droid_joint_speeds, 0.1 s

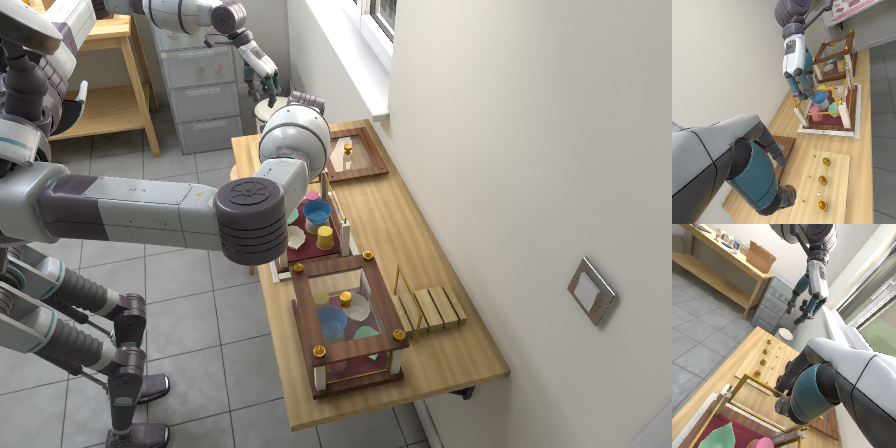R joints 118 29 -99 101 104 -44 -22, 665 122 204, 3 5 -100, 5 100 5, 0, tips 22 48 153, 34 66 155, 9 68 155. L joints 134 82 -110 115 101 -51 -17, 621 381 238, 0 0 -100, -71 71 0, 19, tips 21 -31 153, 23 -86 155, 9 -55 93. Torso joints 460. Base. Camera 479 -1037 1067, 19 69 -70, 97 -25 1

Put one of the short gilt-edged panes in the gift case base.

[-0.14, -0.02, -0.09, -0.04, -0.12, 0.14, -0.03, 1.00, 0.000, 0.000, 0.000, 0.000, 0.000, 0.000, 0.000, 0.000, 0.000, 0.00, 0.00, 0.00, 0.00, 0.00, 0.00, 0.00, 0.84, 0.000, 0.000, 0.000, 0.000, 0.000, 0.000, 0.000, 0.000, 0.000, 0.001, 0.000, 0.000, 0.00]
